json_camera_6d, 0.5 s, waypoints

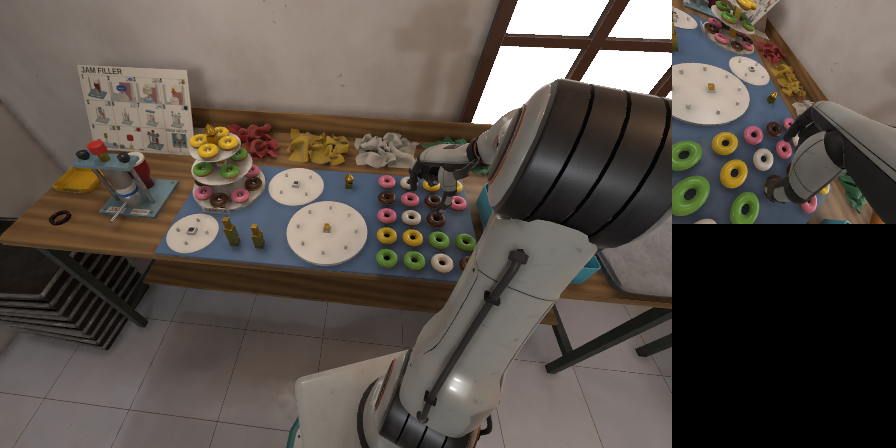R 253 -78 833, -1 65 76, -53 -65 55, 55, tips 21 14 177, 21 119 178, 9 62 105, -14 57 93, -30 56 84. Base. Camera 726, 0 -65 -76
{"arm": {"position": [0.253, -0.078, 0.833], "rotation": [-0.845, 0.398, -0.356, -0.534, -0.646, 0.545], "gripper": 0.055, "thumb": [0.021, 0.014, 0.177], "index": [0.021, 0.119, 0.178], "middle": [0.009, 0.062, 0.105], "ring": [-0.014, 0.057, 0.093], "little": [-0.030, 0.056, 0.084]}, "base": [0.000, 0.000, 0.000]}

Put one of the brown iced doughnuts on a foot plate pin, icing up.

{"arm": {"position": [0.315, -0.047, 0.890], "rotation": [-0.811, 0.443, -0.381, -0.584, -0.620, 0.524], "gripper": 0.056, "thumb": [0.021, 0.013, 0.177], "index": [0.021, 0.120, 0.178], "middle": [0.009, 0.062, 0.106], "ring": [-0.014, 0.057, 0.094], "little": [-0.029, 0.056, 0.084]}, "base": [0.000, 0.000, 0.000]}
